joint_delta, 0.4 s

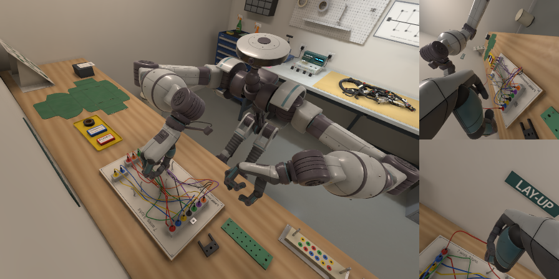R joints 131 22 -81 99 -124 90 -105, 803 81 254, 14 -1 -99, 99 0 14, 0, tips 24 51 134, 28 65 136, 9 56 78. L joints 109 81 -61 120 113 -51 -66, 660 301 226, 59 -10 -80, 1 99 -12, 16, tips 24 -32 133, 25 -84 135, 8 -54 93. Torso joints 353. Base. Camera 1007 428 777, -59 -45 -67, -67 73 11

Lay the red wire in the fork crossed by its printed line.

R497491500507511513514500t504522485i505479485m500500501 L500500500500501500499501t500501500i500500500m501500500 B500500500
